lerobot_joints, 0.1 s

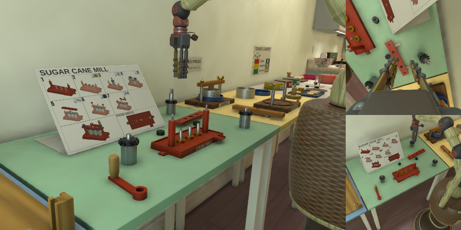R joints -1 35 18 65 0 63 -75, 753 19 228, -1 0 -100, 97 -24 -1, 41. Torso joints 349. Base. Camera -101 991 355, 65 -72 -25, -73 -68 3
{"j1.pos": -1.3, "j2.pos": 35.4, "j3.pos": 17.6, "j4.pos": 64.7, "j5.pos": 0.1, "j6.pos": 62.6, "j7.pos": -74.7, "grip.pos": 31, "t1.pos": 349.3, "forward.pos": 0.0, "left.pos": 0.0, "turn_left.pos": 0.0}

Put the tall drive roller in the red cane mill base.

{"j1.pos": 0.8, "j2.pos": 43.6, "j3.pos": 14.4, "j4.pos": 56.0, "j5.pos": -0.1, "j6.pos": 65.8, "j7.pos": -76.7, "grip.pos": 31, "t1.pos": 349.3, "forward.pos": 0.1, "left.pos": -0.1, "turn_left.pos": 0.0}
